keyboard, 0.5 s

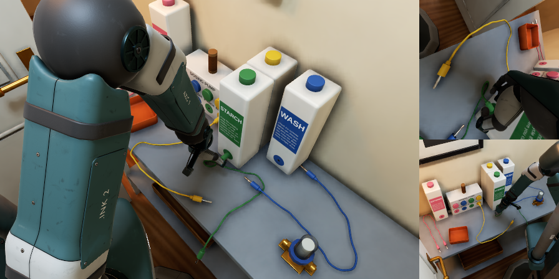R 11 693 435, 62 78 -6, -56 49 66, 22, tips 16 21 107, 16 73 108, 6 44 74. Base. Camera 760, -1 80 60, 100 1 0

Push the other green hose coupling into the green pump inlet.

> d29 r2 s46 i9 e29 j6
